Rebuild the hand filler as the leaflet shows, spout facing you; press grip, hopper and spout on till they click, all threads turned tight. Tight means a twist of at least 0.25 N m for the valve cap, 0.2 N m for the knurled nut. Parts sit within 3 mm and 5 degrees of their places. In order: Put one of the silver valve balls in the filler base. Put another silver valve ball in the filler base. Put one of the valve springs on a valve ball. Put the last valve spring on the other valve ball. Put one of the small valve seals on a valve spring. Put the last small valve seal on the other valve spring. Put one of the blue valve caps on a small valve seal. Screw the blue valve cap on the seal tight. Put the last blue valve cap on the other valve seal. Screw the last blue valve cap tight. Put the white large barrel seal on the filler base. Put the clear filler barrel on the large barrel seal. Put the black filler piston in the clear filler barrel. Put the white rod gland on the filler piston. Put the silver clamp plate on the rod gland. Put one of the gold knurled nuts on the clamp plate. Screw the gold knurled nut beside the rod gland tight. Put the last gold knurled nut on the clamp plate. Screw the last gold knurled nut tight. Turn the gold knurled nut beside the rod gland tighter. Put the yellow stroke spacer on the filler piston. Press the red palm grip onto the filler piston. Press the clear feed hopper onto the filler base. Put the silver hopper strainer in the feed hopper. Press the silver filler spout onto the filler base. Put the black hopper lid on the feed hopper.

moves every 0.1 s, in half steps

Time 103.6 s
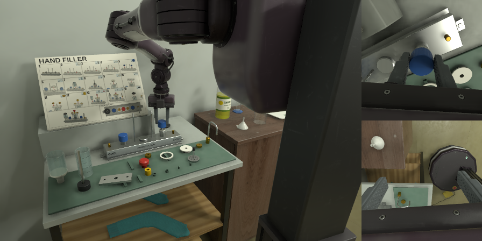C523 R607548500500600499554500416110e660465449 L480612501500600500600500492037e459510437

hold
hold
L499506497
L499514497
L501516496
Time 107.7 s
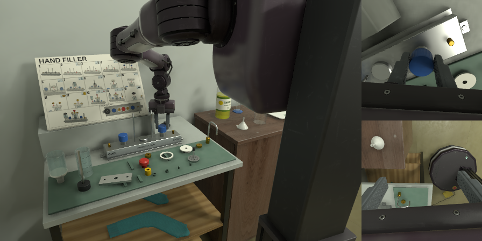C523 R607548500500600499554500416110e660465449 L480618501500600500600500493037e460521435

hold
L499498497500500500494
hold
hold
L501500496500546500500
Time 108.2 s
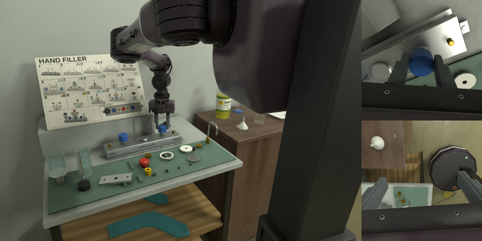C523 R607548500500600499554500416110e660465449 L480618501500600500599500488037e460521435

L503500495500592500500e508478513
L503500495500608500500
L502500494500608500500
L502500494500608500500
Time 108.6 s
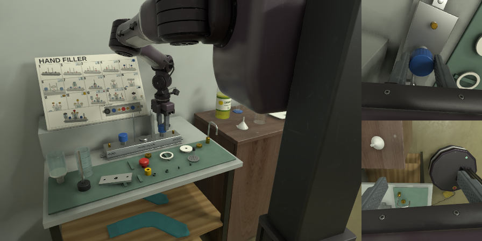C523 R607548500500600499554500416110e660465449 L481618501500600500559500420037e460516437

L502500494500608500500
L500500493500608500500e509476511
L500500493500608500500
L498500492500606500500
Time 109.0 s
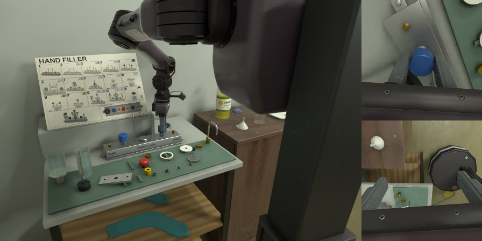C523 R607548500500600499554500416110e660465449 L481618500500600500481500402037e461510438

L497500493500600500510e514474512
L499500494500562500508
L499500497500514500500
L501500498500458500500
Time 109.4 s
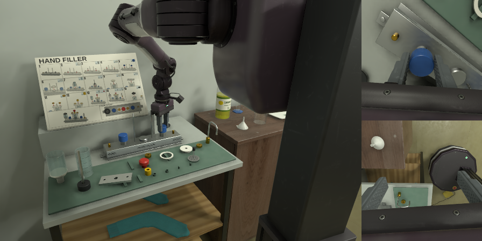C523 R607548500500600499554500416110e660465449 L481618499500600500451500413038e462506439

L500500500500412500500
L497498501499392502500
L497498501500392500500
L497498501500392500500
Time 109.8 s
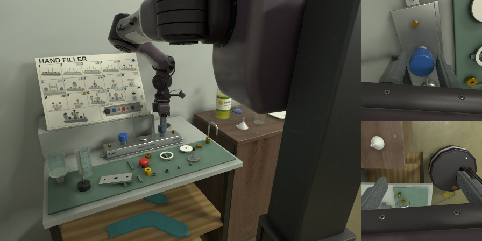C523 R607548500500600499554500416110e660465449 L481618500500600500528500404045e460512438

L497498501500392500500e507524500
L497498501500392500500
L496498499500394500500
L494500498500394500500
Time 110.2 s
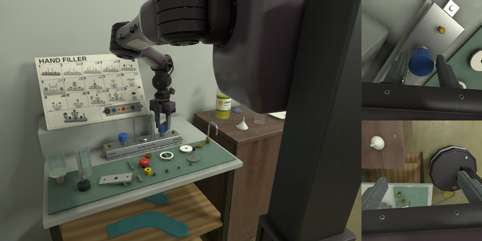C523 R607548500500600499554500416110e660465449 L481618501500600500590500456045e460518436

L494500498500400500488
L497500498500438500500
L499498497500486500500
L503498495500542500500e508486510
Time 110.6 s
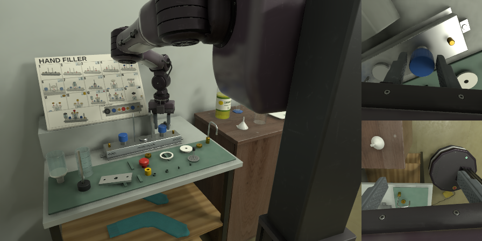C523 R607548500500600499554500416110e660465449 L480618501500600500599500486041e460521435

L505498496500588500500
L503498495500606500500
L503498495501608498500
L502498494500608500495
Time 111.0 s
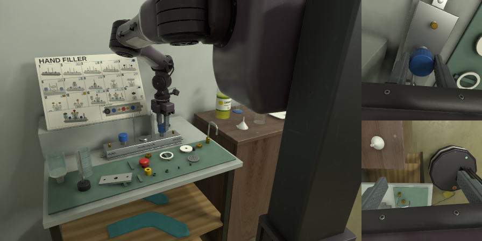C523 R607548500500600499554500416110e660465449 L481618501500600500559500420037e460516437

L502498494500608500500e509474508
L500498493500606500500
L500498493500606500500
L500498493500608500500
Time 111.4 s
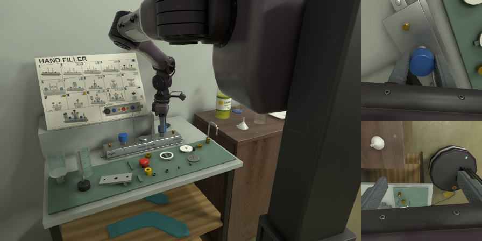C523 R607548500500600499554500416110e660465449 L481618500500600500482500402037e461511438

L500498493500600500510e513472509
L499498494500562500508
L501498496500514500500
L501498498500458500500
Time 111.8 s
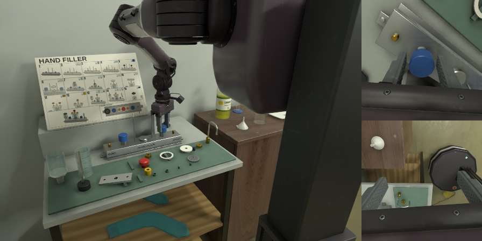C523 R607548500500600499554500416110e660465449 L481618499500600500452500412047e462507439

L499498502500412500500
L497500501500394500500
L496500499500392500500
L497498501500392500500e504524498
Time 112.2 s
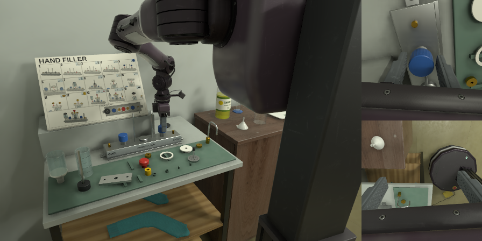C523 R607548500500600499554500416110e660465449 L481618500500600500529500404045e461513438

L497498501500394500500
L497498501500394500500
L496498499500392500500
L494500498500392500500
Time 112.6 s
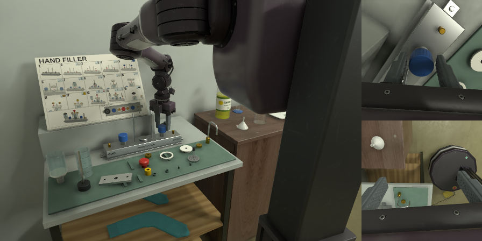C523 R607548500500600499554500416110e660465449 L481618501500600500590500456045e460518436

L495500497500400500488
L498498496500438500500
L499498497500478500500
Le509494508
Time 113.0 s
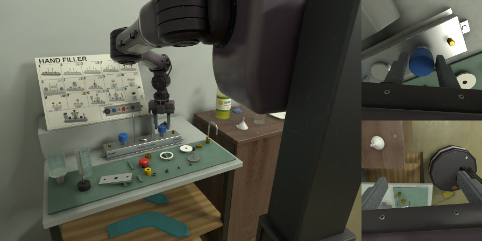C523 R607548500500600499554500416110e660465449 L480618501500600500600500493038e460521435

hold
hold
hold
L499498497502502501494
hold
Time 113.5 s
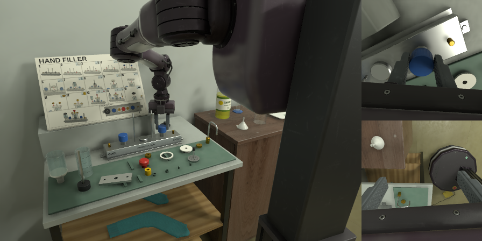C523 R607548500500600499554500416110e660465449 L480618501500600500600500493037e460520435

L499498497500500500500
hold
hold
L501498498500546500500
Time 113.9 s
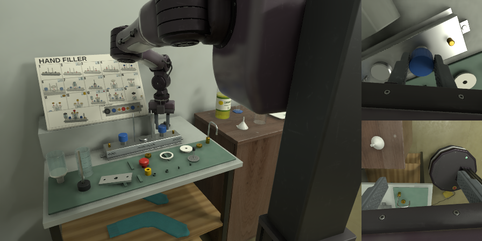C523 R607548500500600499554500416110e660465449 L480618501500600500599500488037e460520436

L502498497500592500500
L503498495500606500500
L503498495500608500500
L503498495500608500500e509474508
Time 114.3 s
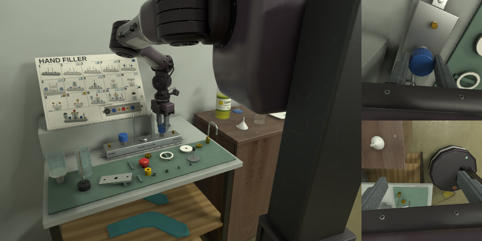C523 R607548500500600499554500416110e660465449 L481618501500600500560500420037e460517437

L502498494500608500500
L502498494500608500500
L500498493500608500500
L500498493500608500500e511472509
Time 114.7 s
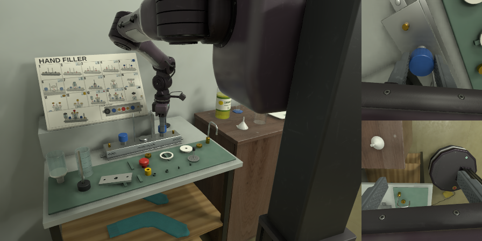C523 R607548500500600499554500416110e660465449 L481618500500600500481500402037e461511438

L500498493500600500510
L499498494500562500508
L501498496500514500500
L501498498500456500500
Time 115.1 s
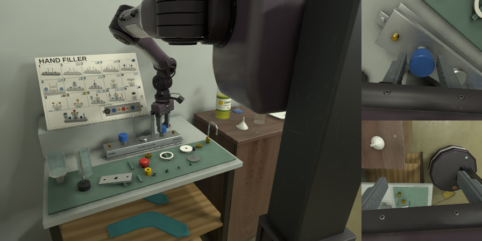C523 R607548500500600499554500416110e660465449 L481618499500600500452500412047e462507439

L498498499500412500500
L497500501500394500500
L497500501500392500500e503526495
L497500501500392500500
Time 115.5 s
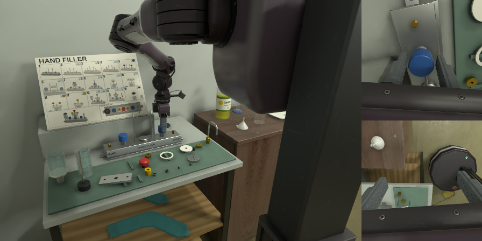C523 R607548500500600499554500416110e660465449 L481618500500600500529500404045e461513438

L496498502500392500500
L498498499500394500500
L497498498502394501500
L494500498500392500500e505518496
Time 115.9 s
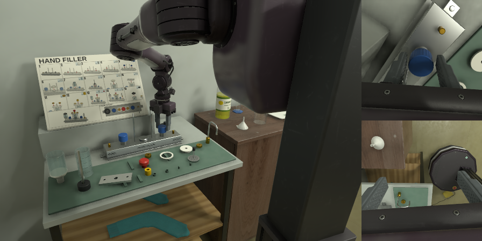C523 R607548500500600499554500416110e660465449 L481618501500600500590500456045e460519436

L494500498500400500488
L498498499500438500500
L499498497500486500500
L501498496500544500500
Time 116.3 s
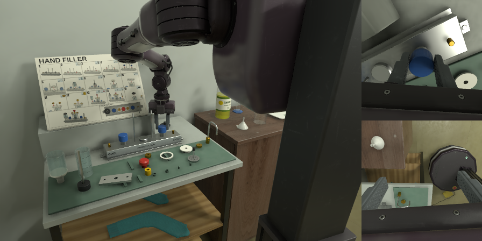C523 R607548500500600499554500416110e660465449 L480618501500600500599500486037e461521436

L503498495500588500500
L503498495500606500500
L502498494500608500494
L502498494500608500500e508474510
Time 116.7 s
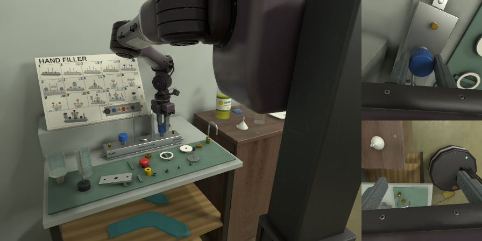C523 R607548500500600499554500416110e660465449 L481618501500600500560500420037e461517437

L500498493500608500500
L500498493500608500500
L498498492500608500500
L498498492500608500500e511472512
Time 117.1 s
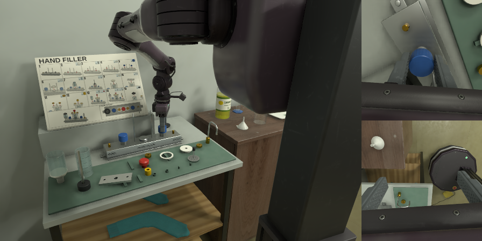C523 R607548500500600499554500416110e660465449 L481618500500600500481500402037e461511438

L497498493500598500510
L498498496500562500508
L498498496500514500500
L498498499500456500500
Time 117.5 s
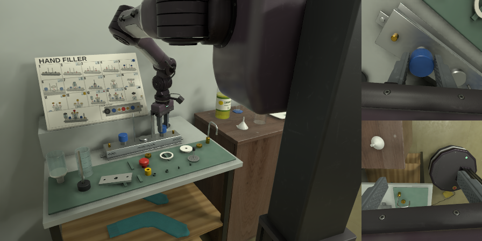C523 R607548500500600499554500416110e660465449 L481618499500600500452500412037e462507439

L500498500500412500500
L499498502500394500500
L499498502500392500500e505526496
L497498501500392500500
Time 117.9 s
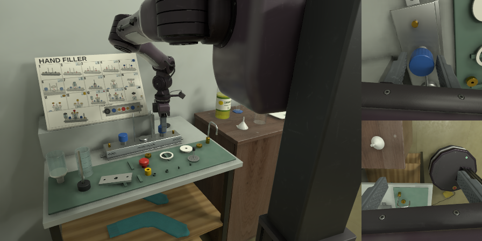C523 R607548500500600499554500416110e660465449 L481618500500600500529500404045e461513438

L497500501500392500500
L496500499500394500500
L496498499500394500500
L497500498500392500500e507520497
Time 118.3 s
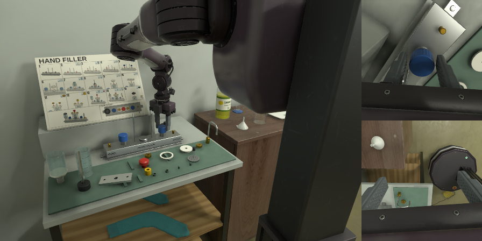C523 R607548500500600499554500416110e660465449 L480618501500600500590500456045e460519436

L495500497500400500488
L497498498500438500500
L498498496500478500500
hold
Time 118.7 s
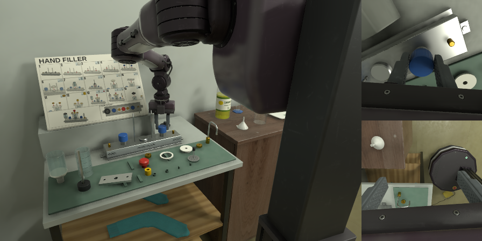C523 R607548500500600499554500416110e660465449 L480618501500600500600500493038e461521436

hold
hold
L499498497501500498494
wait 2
L501498496500546500500
L503500495500592500500
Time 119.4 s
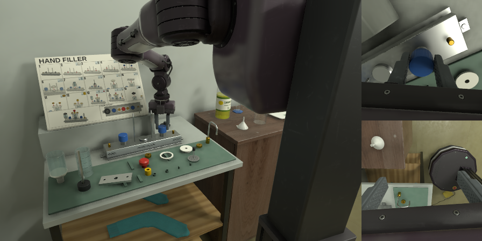C523 R607548500500600499554500416110e660465449 L480618501500600500598500479037e460520436

L503500495500608500500e508476510
L502500494500608500500
L502500494500608500500
L500500493500608500500
